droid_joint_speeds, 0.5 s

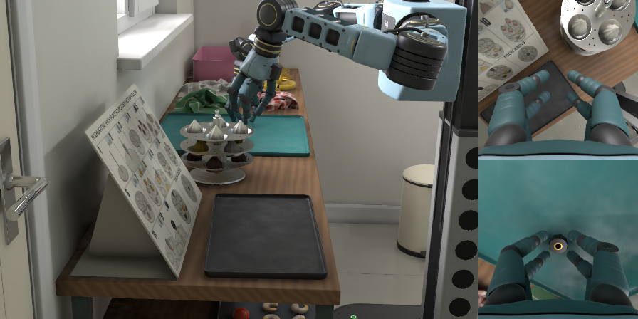R joints 87 61 -105 88 89 -73 -16, 498 -356 32, 0 0 -100, 74 68 0, 27, tips 18 -22 131, 19 22 131, -19 22 131, -19 -22 131. L joints 85 81 -71 117 -85 83 -89, 459 308 221, 28 -20 -94, -57 -82 0, 26, tips 19 21 131, 19 -21 131, -19 -21 131, -19 21 131. Torso joints 650. Base. Camera 400 1782 564, 5 -95 -30, -100 -5 1

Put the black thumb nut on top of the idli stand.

[-0.01, 0.00, 0.00, 0.00, 0.00, 0.01, 0.00, 0.85, 0.000, 0.012, 0.000, 0.000, -0.010, 0.000, 0.000, -0.011, 0.000, 0.000, 0.011, 0.000, 0.00, 0.00, 0.00, 0.00, 0.00, 0.00, 0.00, 0.77, 0.000, 0.000, 0.000, 0.000, 0.000, 0.000, 0.000, 0.000, 0.000, 0.000, 0.000, 0.000, 0.000, 0.000, 0.000, 0.000]
